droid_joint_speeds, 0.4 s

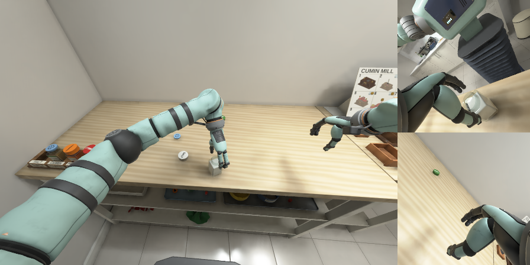R joints 121 103 -114 118 -115 58 -151, 490 -375 175, 0 1 -100, 100 -1 0, 56, tips 13 5 104, 18 73 105, 3 73 105. L joints 85 18 -56 64 152 -125 -45, 457 -39 92, 0 0 -100, 89 45 0, 60, tips 13 -3 105, 18 -76 106, 3 -76 105. Torso joints 226. Base. Camera 159 4 495, 73 5 -68, 6 -100 -1

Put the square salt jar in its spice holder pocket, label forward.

[0.00, 0.00, 0.00, 0.00, 0.00, 0.00, 0.00, 0.31, 0.000, 0.000, 0.000, 0.000, 0.000, 0.000, 0.000, 0.000, 0.000, -0.15, -0.06, 0.00, -0.04, -0.20, 0.07, -0.13, 0.37, 0.000, -0.011, 0.000, 0.000, 0.010, 0.000, 0.000, 0.018, 0.000, 0.000, 0.000, 0.000, 0.000]
